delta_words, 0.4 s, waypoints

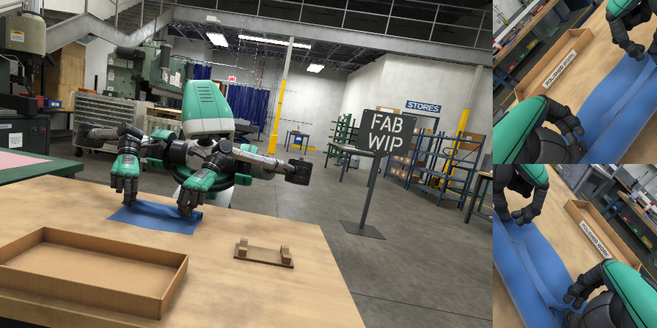R -306 310 793, 2 100 -8, 37 -8 -93, 6, tips 15 36 124, 24 57 126, 6 56 125, -10 41 61, -21 40 54. L -124 313 781, -3 100 -7, 43 7 90, 4, tips 17 -41 124, 23 -62 125, 7 -57 125, -10 -41 60, -21 -40 55. Base. Camera 1202, 3 18 98, 99 -16 0

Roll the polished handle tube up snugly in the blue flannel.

R up 44 near 6 tipaway 0 open 15t500494501i500508499m500508501r500500504l500499504 L up 44 near 6 tipaway 0 open 17t498512500i500498500m500491501r500500504l501501504 B500500500
